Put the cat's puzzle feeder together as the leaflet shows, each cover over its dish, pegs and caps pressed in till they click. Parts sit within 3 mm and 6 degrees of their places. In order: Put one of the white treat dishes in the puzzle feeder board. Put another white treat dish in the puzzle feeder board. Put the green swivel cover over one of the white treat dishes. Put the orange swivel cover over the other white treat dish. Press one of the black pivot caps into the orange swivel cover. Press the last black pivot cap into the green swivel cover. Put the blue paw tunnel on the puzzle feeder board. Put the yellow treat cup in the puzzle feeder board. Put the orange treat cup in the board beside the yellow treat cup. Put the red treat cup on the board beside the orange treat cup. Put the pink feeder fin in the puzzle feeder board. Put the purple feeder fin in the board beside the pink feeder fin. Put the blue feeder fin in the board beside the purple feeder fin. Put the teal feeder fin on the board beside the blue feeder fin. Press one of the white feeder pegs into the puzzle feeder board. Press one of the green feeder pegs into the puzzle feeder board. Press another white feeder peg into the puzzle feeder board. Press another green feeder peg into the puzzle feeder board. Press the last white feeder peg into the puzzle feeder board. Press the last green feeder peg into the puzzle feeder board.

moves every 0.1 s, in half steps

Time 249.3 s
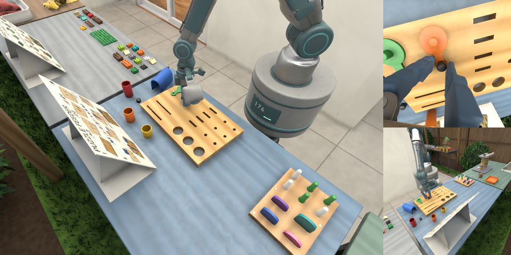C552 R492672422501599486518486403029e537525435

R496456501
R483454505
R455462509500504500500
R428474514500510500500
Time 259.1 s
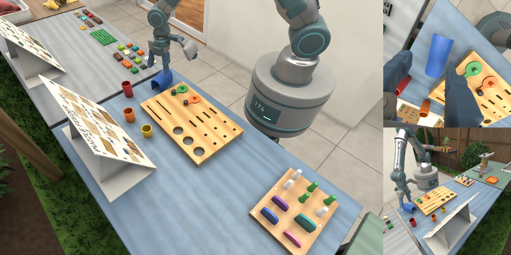C552 R467661463501600498589498455070e533529453

R502508499
hold
hold
hold
R507508501501500502500
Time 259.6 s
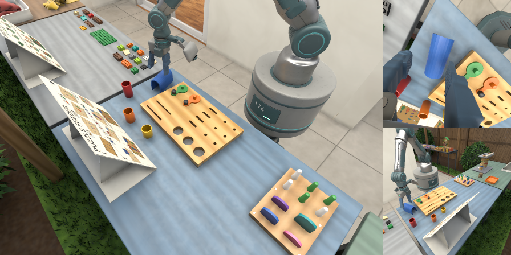C552 R467662463501600498589499455070e533530453

R509522500
R507540501
R504552500
R503554501
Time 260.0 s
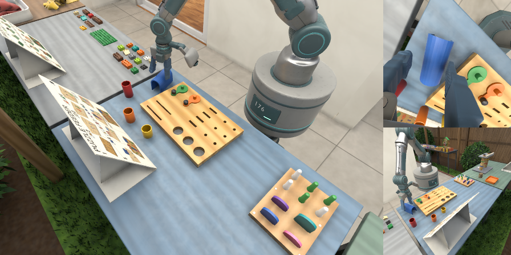C552 R467670464500600498589499455070e529534454

R500546500
R500528500
R500512500
hold
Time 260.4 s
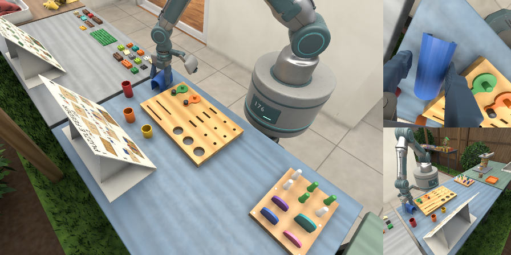C552 R467677464500600498589499455070e525538455

R503498501
R503496501502500499478
hold
hold
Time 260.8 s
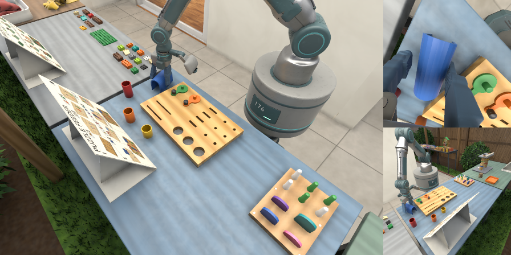C552 R467677464501600499589499455067e525538454

hold
hold
hold
R502498499500500500491
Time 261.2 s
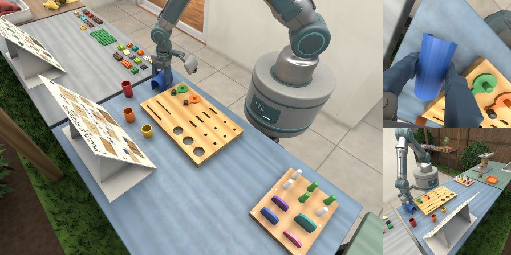C552 R467677464501600499589499455055e525538454

hold
hold
R502480499498498501500
R503462496498492501500
